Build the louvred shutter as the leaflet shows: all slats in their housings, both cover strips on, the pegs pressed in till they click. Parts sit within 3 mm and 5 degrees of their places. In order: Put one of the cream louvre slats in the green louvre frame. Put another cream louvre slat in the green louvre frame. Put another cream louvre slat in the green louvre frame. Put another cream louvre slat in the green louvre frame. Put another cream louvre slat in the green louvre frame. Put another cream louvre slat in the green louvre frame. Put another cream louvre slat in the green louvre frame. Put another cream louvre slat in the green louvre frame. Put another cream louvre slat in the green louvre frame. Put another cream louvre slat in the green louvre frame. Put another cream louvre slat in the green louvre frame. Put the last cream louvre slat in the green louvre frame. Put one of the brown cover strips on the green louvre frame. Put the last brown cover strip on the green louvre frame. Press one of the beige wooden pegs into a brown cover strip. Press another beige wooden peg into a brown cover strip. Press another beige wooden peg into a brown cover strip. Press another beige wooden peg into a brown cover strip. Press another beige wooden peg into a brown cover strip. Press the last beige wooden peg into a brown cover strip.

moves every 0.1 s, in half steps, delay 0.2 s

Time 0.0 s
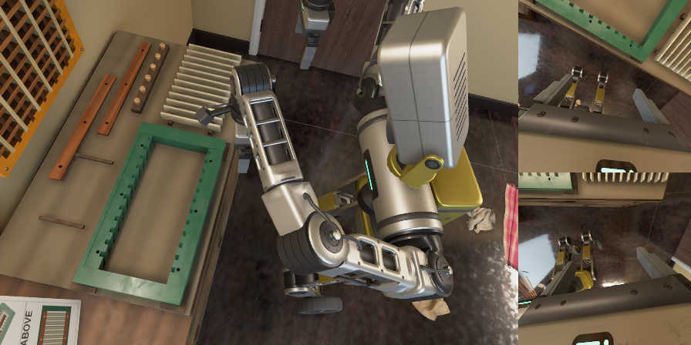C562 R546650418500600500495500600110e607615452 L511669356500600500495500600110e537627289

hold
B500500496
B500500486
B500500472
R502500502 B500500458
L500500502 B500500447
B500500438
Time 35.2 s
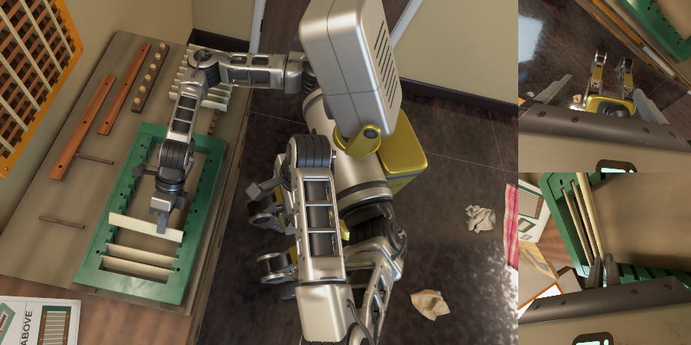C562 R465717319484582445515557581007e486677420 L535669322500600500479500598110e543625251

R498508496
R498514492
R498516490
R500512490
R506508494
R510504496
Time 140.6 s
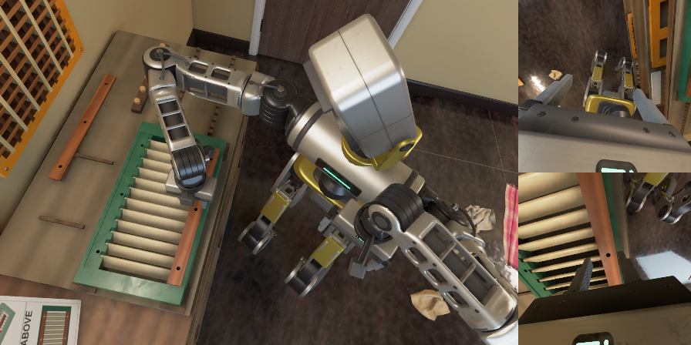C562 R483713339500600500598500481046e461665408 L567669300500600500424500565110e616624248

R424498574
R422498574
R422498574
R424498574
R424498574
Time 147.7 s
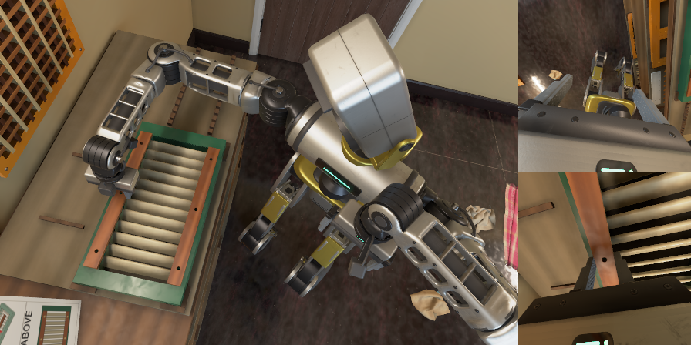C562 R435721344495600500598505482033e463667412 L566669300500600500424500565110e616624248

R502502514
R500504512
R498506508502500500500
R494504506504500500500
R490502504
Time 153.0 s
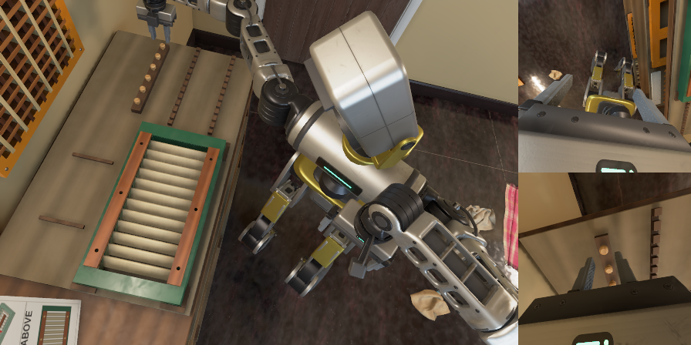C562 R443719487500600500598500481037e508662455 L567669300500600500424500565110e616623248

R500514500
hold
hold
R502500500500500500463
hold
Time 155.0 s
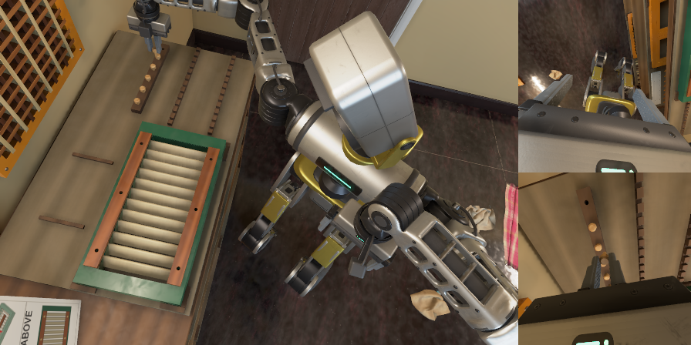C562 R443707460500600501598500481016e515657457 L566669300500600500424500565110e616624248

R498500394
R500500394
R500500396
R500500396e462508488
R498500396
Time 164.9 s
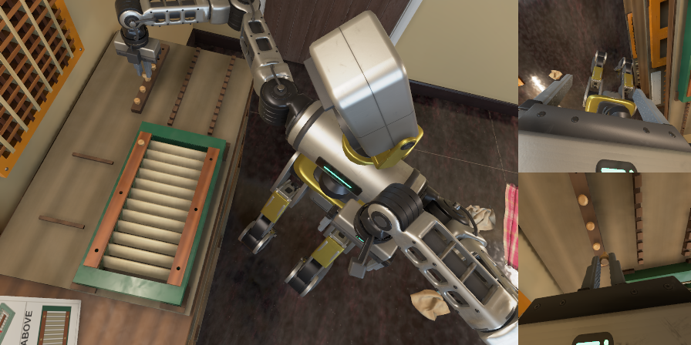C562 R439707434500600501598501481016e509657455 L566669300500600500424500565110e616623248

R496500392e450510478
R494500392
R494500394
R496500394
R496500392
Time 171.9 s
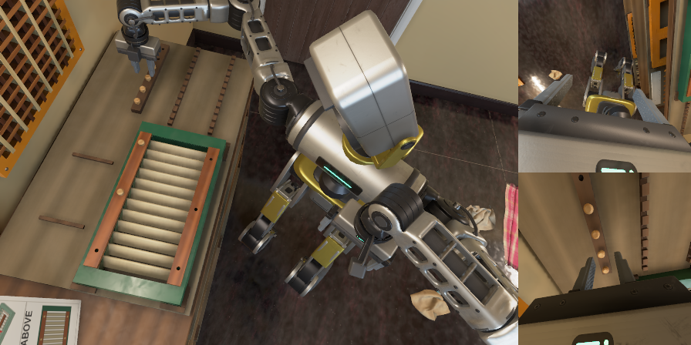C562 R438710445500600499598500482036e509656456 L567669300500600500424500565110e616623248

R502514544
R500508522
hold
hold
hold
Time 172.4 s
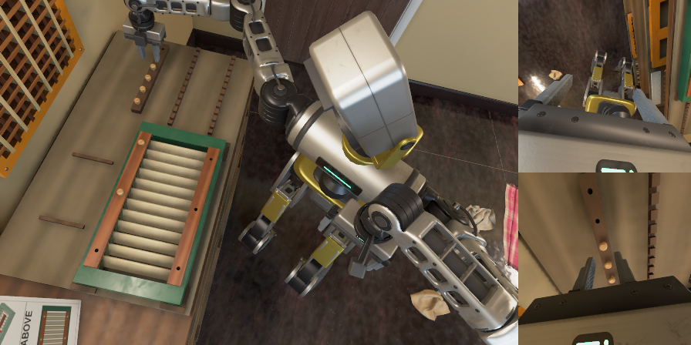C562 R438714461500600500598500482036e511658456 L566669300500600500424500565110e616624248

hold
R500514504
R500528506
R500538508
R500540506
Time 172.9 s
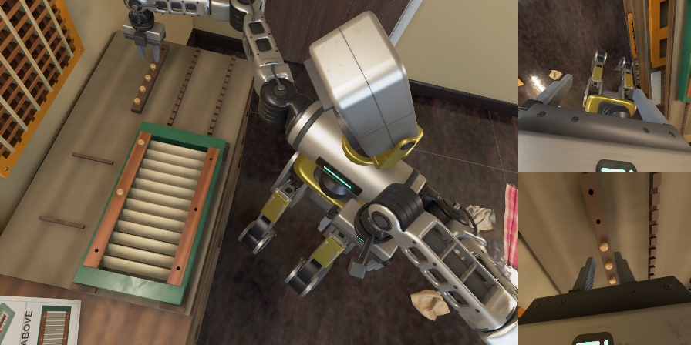C562 R438715462500600500598500482036e510658456 L567669300500600500424500565110e616623248

R502536504
R502528502
R500516500500502500500
R498508500
R500504500
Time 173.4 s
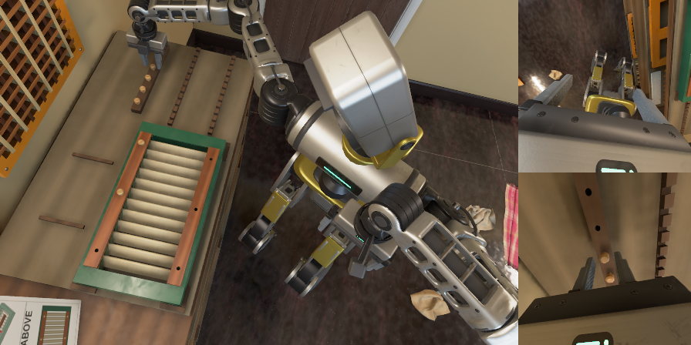C562 R439725463500600500598500482036e510660456 L566669300500600500424500565110e616623248

hold
hold
R500500500500500500464
hold
hold
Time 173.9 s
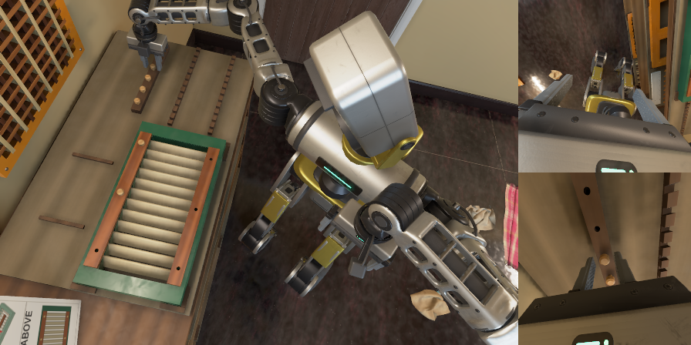C562 R438726463500600500598500481036e510660456 L567669300500600500424500565110e616623248

hold
R500496500
R500476500
R500452500e504488500
R504430494e506486502 Le500500500
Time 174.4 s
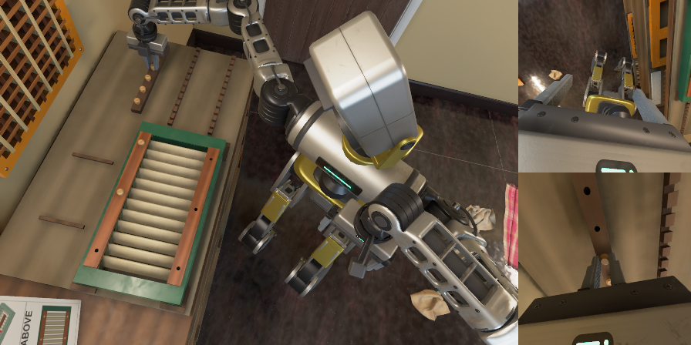C562 R438726463500600500598500481016e510660456 L566669300500600500424500565110e616623248

R508420480e512480502
R518436450e516478504
R530462422e522490506
R536482404e524492506
R538496398e518496504
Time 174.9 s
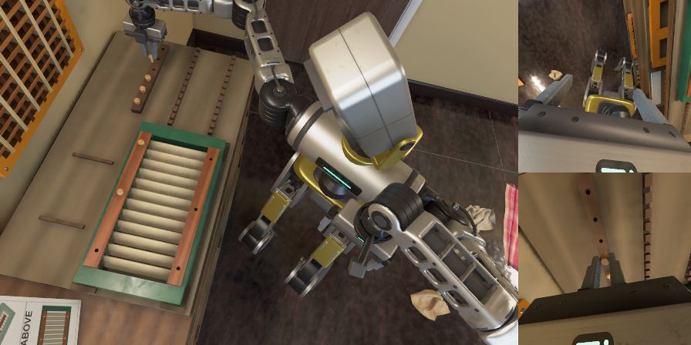C562 R440709458500600500598500481016e513656457 L567669300500600500424500565110e616624248

R540502394e510502502
R540502394e502502500
R540502394e494500498
R540502392e484500496
R540502394e476498494
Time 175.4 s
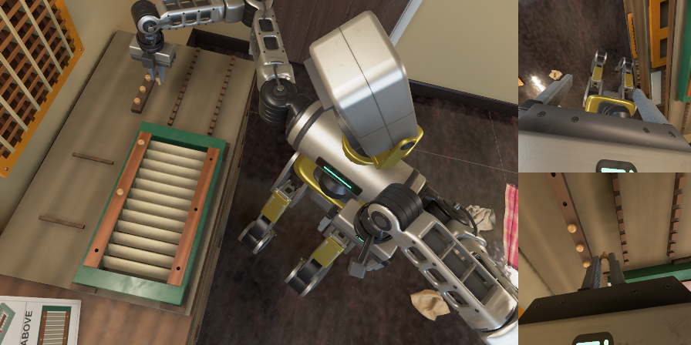C562 R450707431499600501598501481016e518655458 L567669300500600500424500565110e616623248

R538502394e466500492
R538502394e452504486
R540500394e440502478
R540500396e432502472
R540502396e420510462
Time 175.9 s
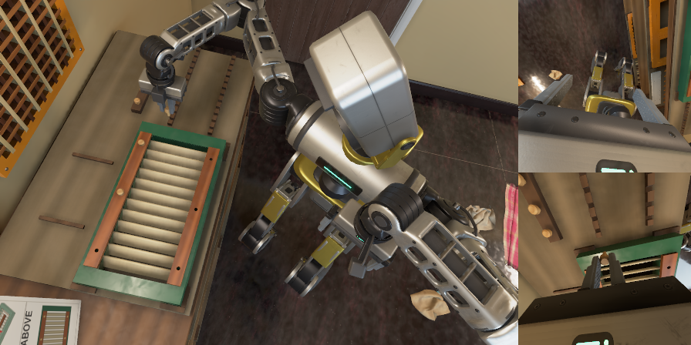C562 R461707403499600500598501481016e510655456 L567669300500600500424500565110e616623248

R538500396
R538500396
R540500396500500498500
R540500396
R538500396
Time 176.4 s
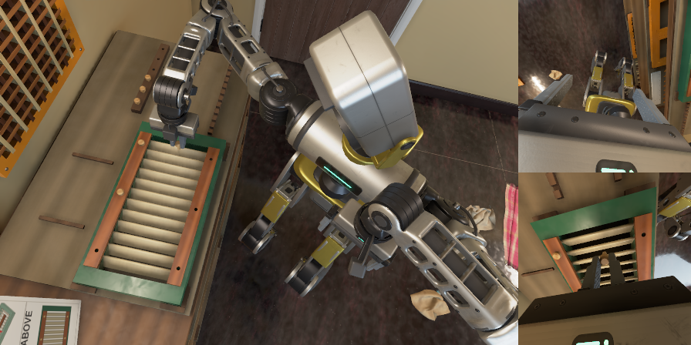C562 R471707375500600500598501481016e488657445 L566669300500600500424500565110e616623248

R538502398
R536510402
R532518412e452520394
R524522436
R516522460
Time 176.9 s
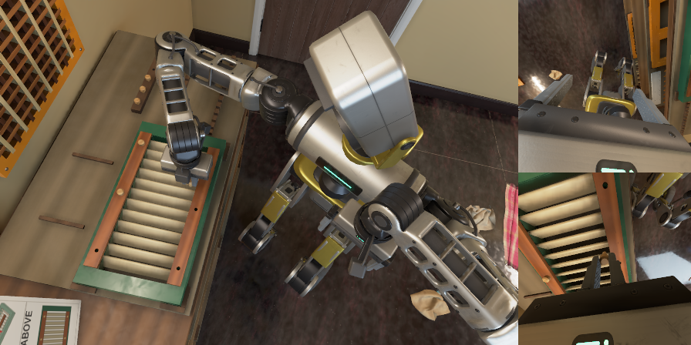C562 R482708347500600501598500481016e465665416 L566669300500600500424500565110e616623248

R508514484
R502504496
R500500500
hold
hold
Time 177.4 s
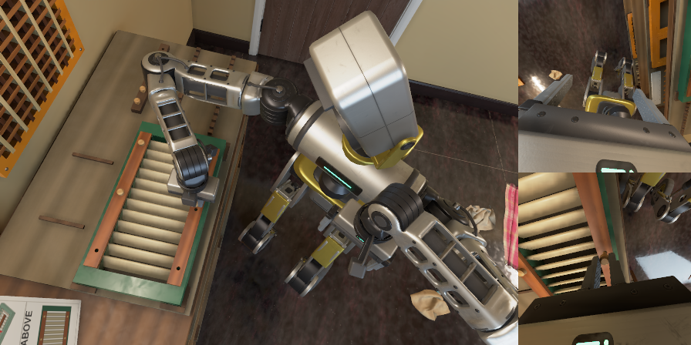C562 R485712337500600500598500481016e460667404 L566669300500600500424500565110e616623248

R498506496
R498512490
R498512492
R500510496
R500510500
R500510500
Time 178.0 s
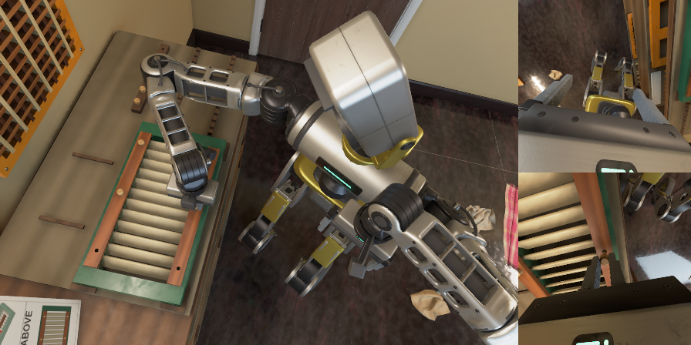C562 R485714336500600500598500481016e460668403 L566669300500600500424500565110e616623248

R500510500
R500510500
hold
hold
R500502500
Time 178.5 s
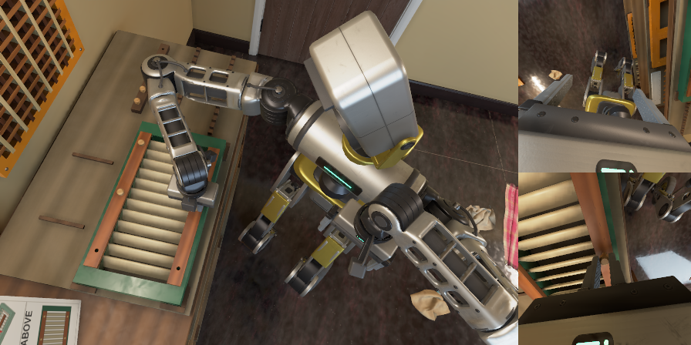C562 R485716336500600500598500481016e460669403 L567669300500600500424500565110e616623248

hold
R500504500
R500510500
R500518500
R500524500
R500524500
R502526502
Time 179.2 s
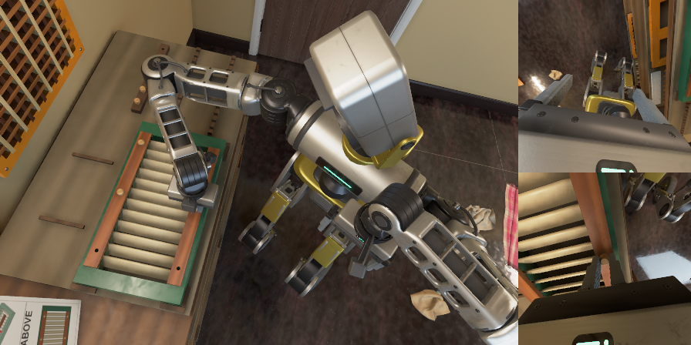C562 R485718336500600500598500481016e460669403 L567669300500600500424500565110e616623248

R502528502
R502522500
hold
R502514500
R502508502
R502502502
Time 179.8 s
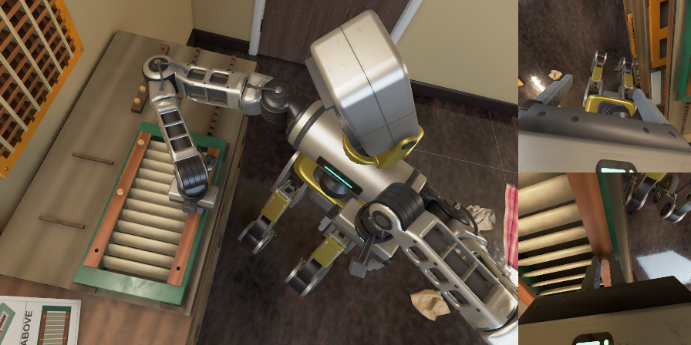C562 R485721336500600500598500481017e461670404 L567669301500600500424500565110e616623248

R502500500
R502498500
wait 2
R502500500500500500519
R502496500
R502478502
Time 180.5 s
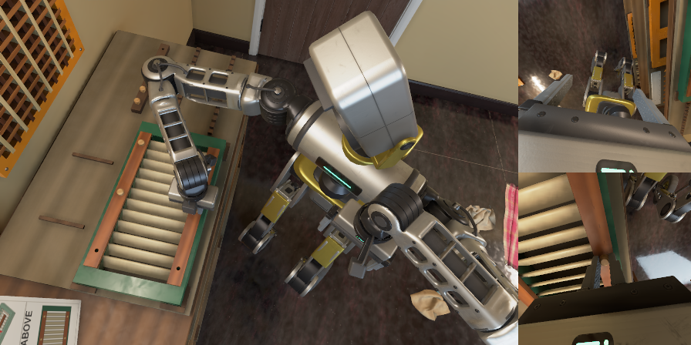C562 R485721336500600500598500481017e461670404 L566669300500600500424500565110e616623248

R496456504
R488446526
R478450550
R468470576
R460490590
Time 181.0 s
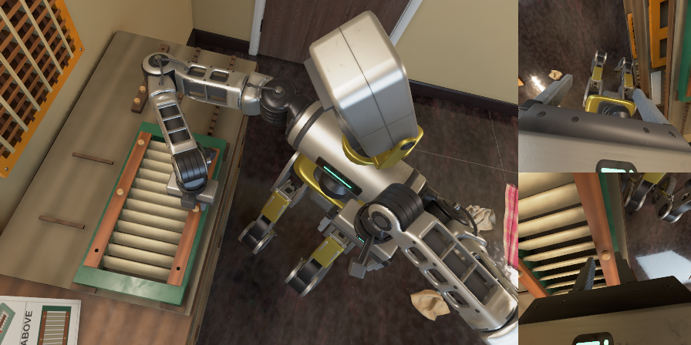C562 R484713338500600500598500481036e461668406 L566669300500600500424500565110e616623248

R458500596
R456502598
R458502598
R458500596e584478580
R458500596
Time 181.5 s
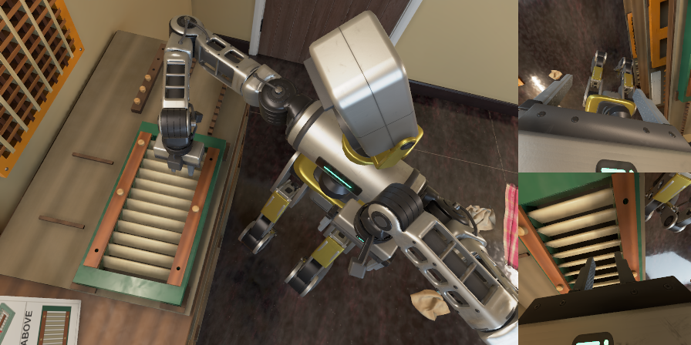C562 R474709362500600500598500481036e476660434 L566669300500600500424500565110e616623248

R458500596
R458502598
R456502598
R458502596e556498526
R458500596
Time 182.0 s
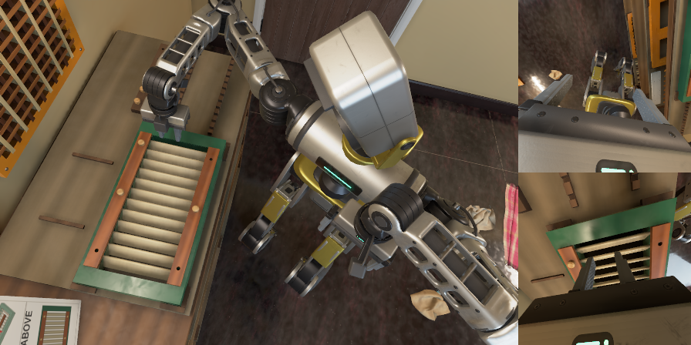C562 R463710388500600500598500481036e498654451 L567669300500600500424500565110e616624248

R458500596
R458502598
R458502596
R456502596e512504504
R456502596e504508502
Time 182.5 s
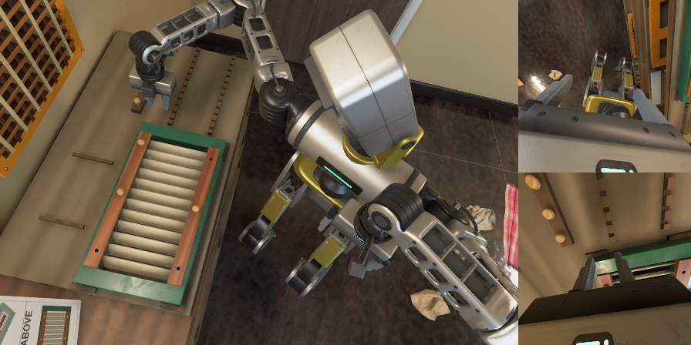C562 R451710414500600500598500481036e510653456 L567669300500600500424500565110e616623248

R458504596e498506500
R462510590e490506498
R464516580
R472518560
R482514538
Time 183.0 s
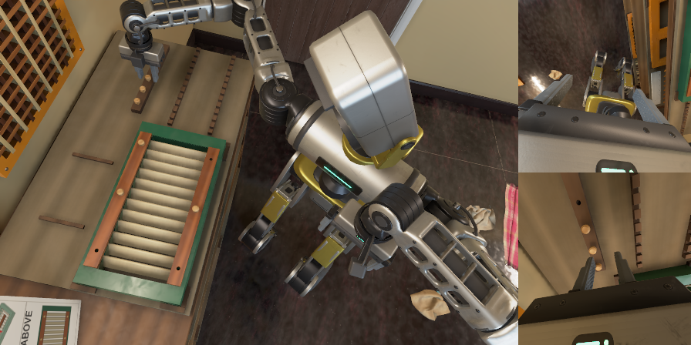C562 R440711440500600499598500481036e510654456 L567669300500600500424500565110e616623248

R492508516
R496502504
hold
hold
hold
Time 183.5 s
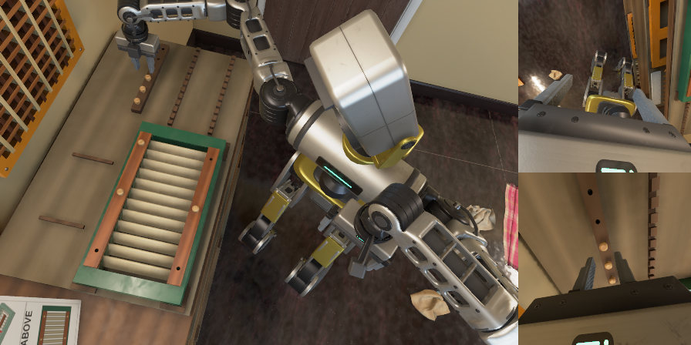C562 R436714449500600500598500481036e508655455 L567669300500600500424500565110e616623248

R500514504
R500528508
R500538508
R502540506
R500536504
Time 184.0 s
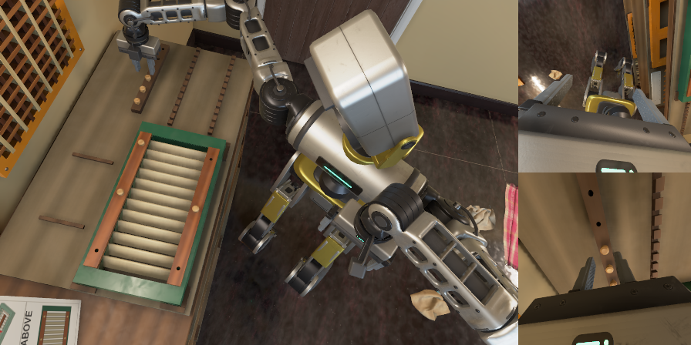C562 R436718450500600500598500481036e507655455 L566669300500600500424500565110e616623248

R500528502
R500518500
R500510500
hold
hold
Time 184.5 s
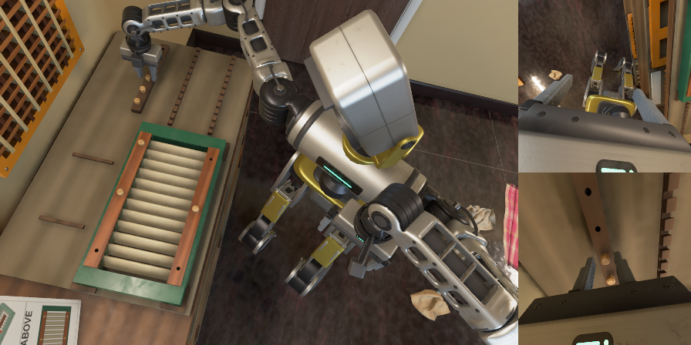C562 R436726451500600500598500481036e507656455 L566669300500600500424500565110e616623248

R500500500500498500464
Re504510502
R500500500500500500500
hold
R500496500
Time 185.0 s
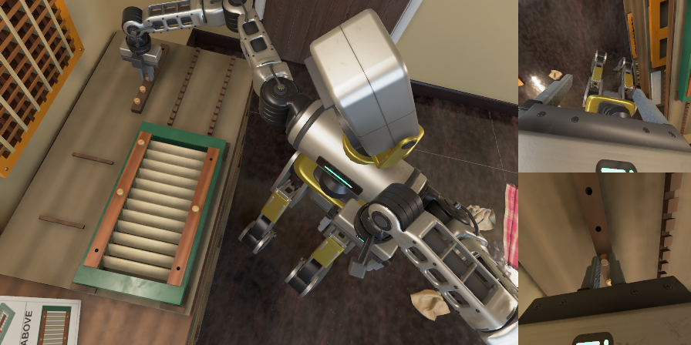C562 R436726451500600500598500482017e507657455 L566669300500600500424500565110e616623248

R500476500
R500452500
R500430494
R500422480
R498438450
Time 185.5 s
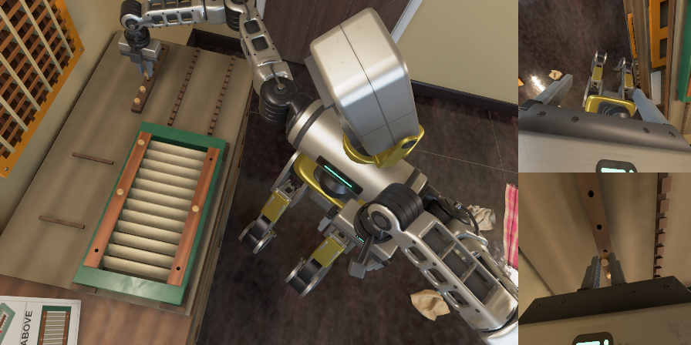C562 R436719451500600500598500481018e507656455 L566669300500600500424500565110e616623248

R496460420e482494492
R494482400e474506490
R494494392
R492500390
R494502390
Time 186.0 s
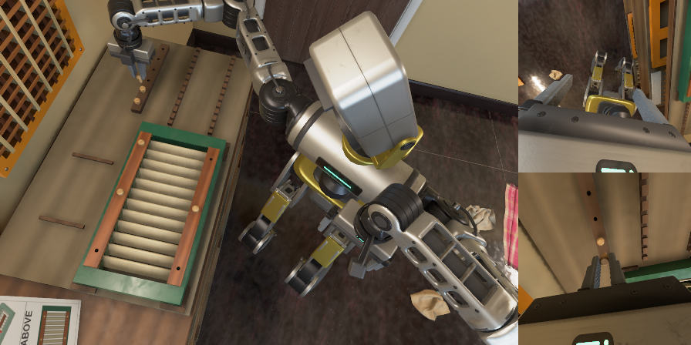C562 R435707432500600500598500481016e505654454 L567669300500600500424500565110e616624248

R494500390
R494500390
R494500392
R492500392
R492500392
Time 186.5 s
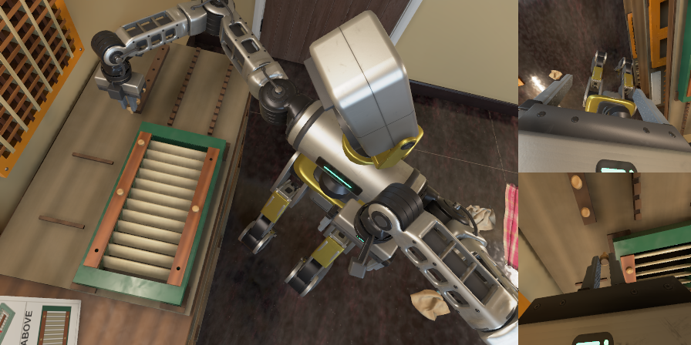C562 R433707403500600501598500481016e492655447 L567669300500600500424500565110e616623248

R494502390
R494500390
R494500392
R494500392
R492500390
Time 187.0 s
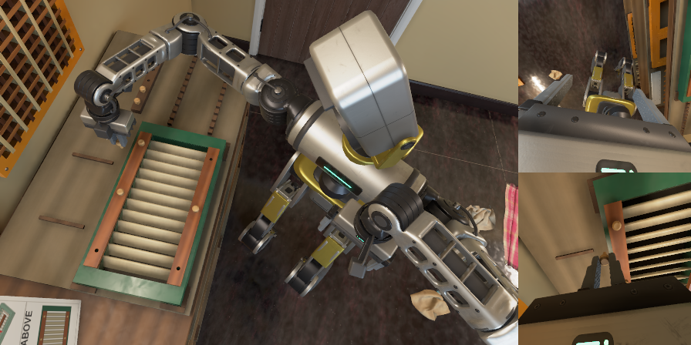C562 R431707373500600500598500481016e475660433 L566669300500600500424500565110e616623248

R494500390e454514412
R494500392
R494498392
R494500392
R492502390
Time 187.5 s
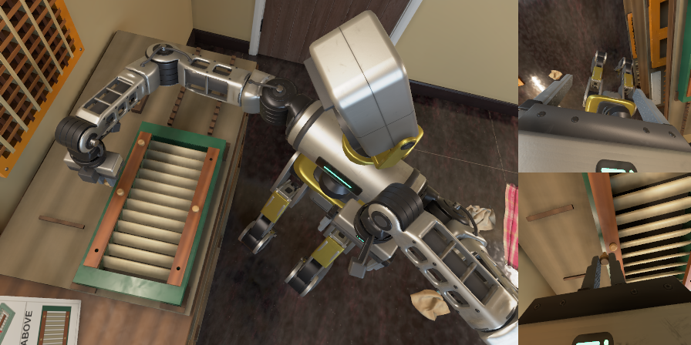C562 R430707344500600500598500481016e462665410 L567669300500600500424500565110e616623248

R494502392
R494510398
R494518410
R496522434
R496522460
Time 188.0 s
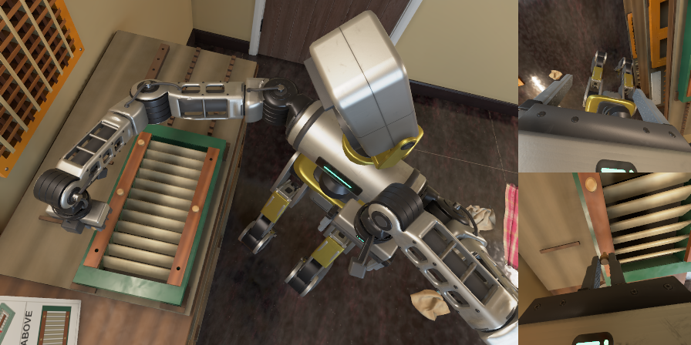C562 R428708315501600501598500481016e458667382 L567669300500600500424500565110e616623248

R498514484
R500506496
hold
hold
hold
R498504494
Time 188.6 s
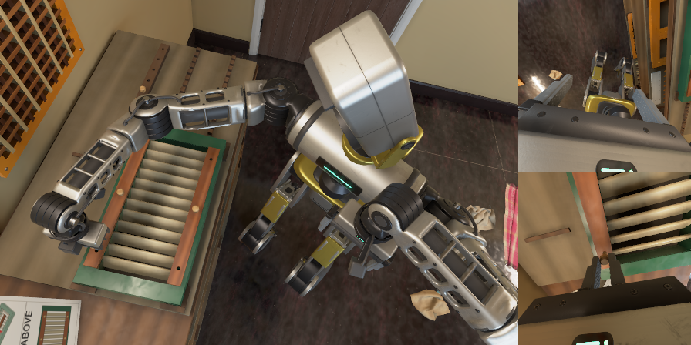C562 R428712308500600500598500481016e459668372 L566669300500600500424500565110e616623248

R496510490
R496512492
R500510496
R500508500
R500510500
R500512500
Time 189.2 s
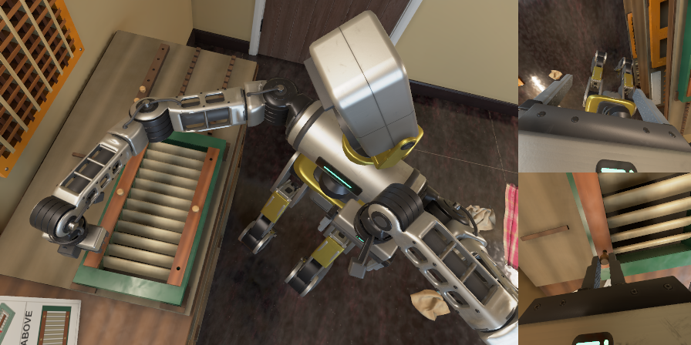C562 R427714306500600500598500481016e460668370 L566669300500600500424500565110e616623248

R500510500
R500506500
hold
hold
R500510500
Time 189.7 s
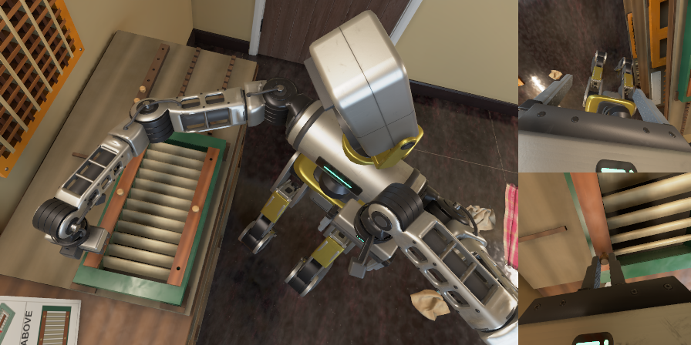C562 R427716306500600500598500481016e460669370 L567669300500600500424500565110e616623248

R500518500
R500524500
R498526500
R498526502
R498530502
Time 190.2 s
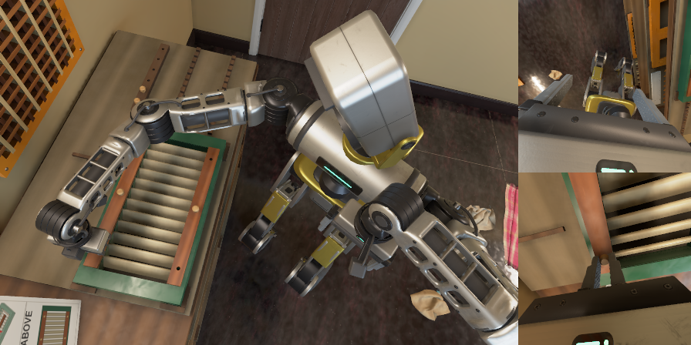C562 R427719306500600500598500481016e460670370 L567669300500600500424500565110e616623248

R498530502
hold
R498512502
R498506502
R498502502
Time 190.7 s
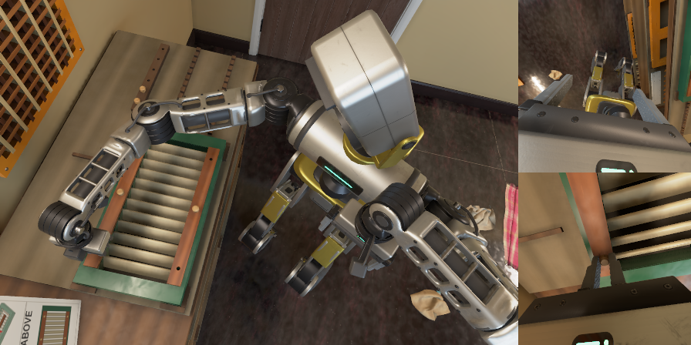C562 R427721306500600499598500481017e460672370 L567669300500600500424500565110e616623248

R498498500
hold
hold
R498498500500500500519
R498496502
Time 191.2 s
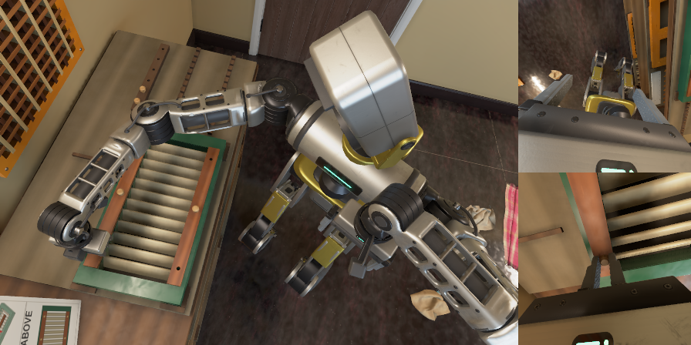C562 R427721306500600500598500481017e460671370 L567669300500600500424500565110e616623248

R500476502
R502454506
R502444530
R502450562
R504470590
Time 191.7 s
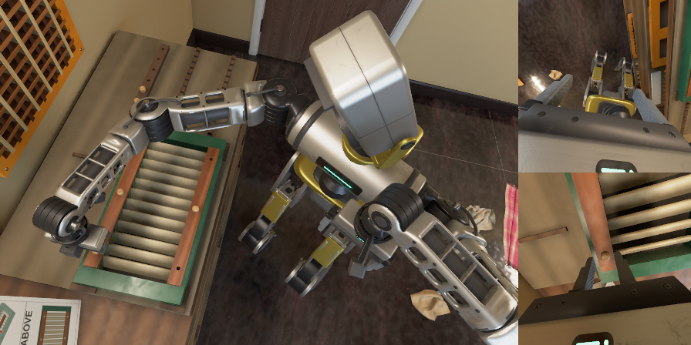C562 R427714308500600500598500482036e459669371 L566669300500600500424500565110e616623248

R506490604
R506502610
R506504612
R506502612
R506502612
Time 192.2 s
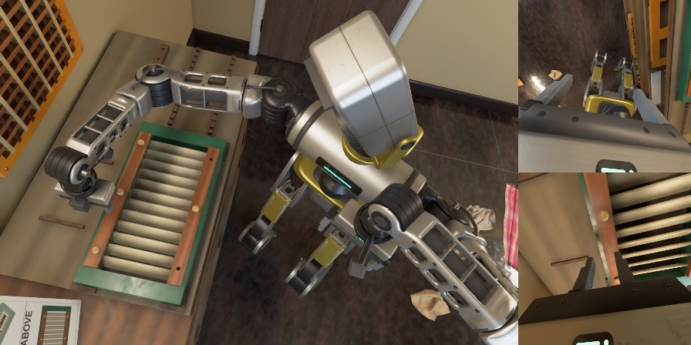C562 R428709333500600500598500481036e459667394 L566669300500600500424500565110e616623248

R506502610
R504502610
R504502612
R506500612
R506500610
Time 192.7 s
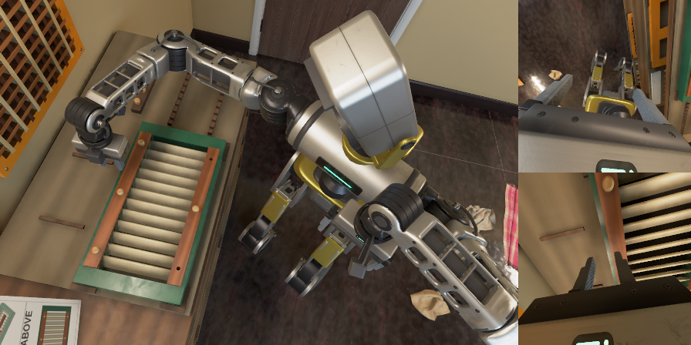C562 R430710363500600500598500481036e467664421 L566669300500600500424500565110e616623248

R506502610e560476568
R506502610e560478558
R504500610e560484552
R506502612e562480546
R504502612e560482540
